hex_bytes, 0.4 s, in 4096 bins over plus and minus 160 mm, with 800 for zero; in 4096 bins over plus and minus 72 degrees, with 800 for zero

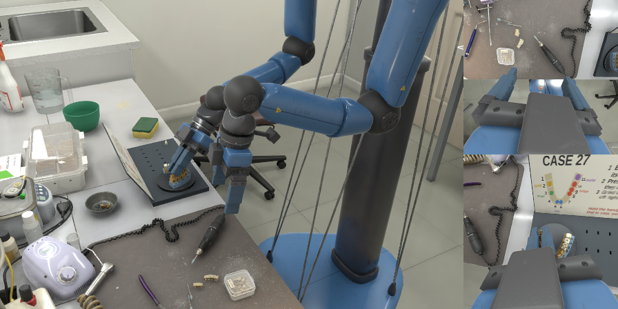R -156 644 950, -54 70 -48, -67 0 75, 9. L -17 552 725, -17 98 -5, -27 0 96, 94. Base. Camera 716, 0 53 85, 100 1 0

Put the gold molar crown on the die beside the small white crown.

7E480B815800800800FFF800800800800800800000800800800
